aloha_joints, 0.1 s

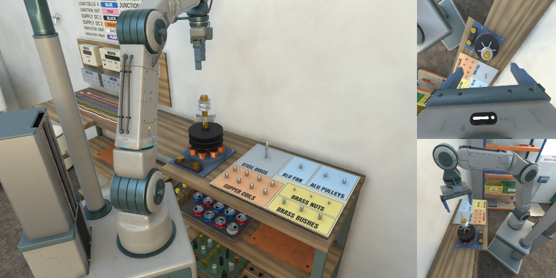R joints -59 16 -7 70 2 95 75, 345 392 393, -1 -1 -100, 38 92 -1, 110. Torso joints 447. Base. Camera 78 -622 668, 23 84 -49, 96 -29 -4
[-1.036, 0.277, -0.130, 1.220, 0.038, 1.655, 1.307, 1.00, 0.447, 0.000, 0.000, 0.000]

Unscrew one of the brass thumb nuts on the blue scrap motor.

[-1.036, 0.280, -0.131, 1.207, 0.038, 1.666, 1.308, 1.00, 0.423, 0.000, 0.000, 0.000]
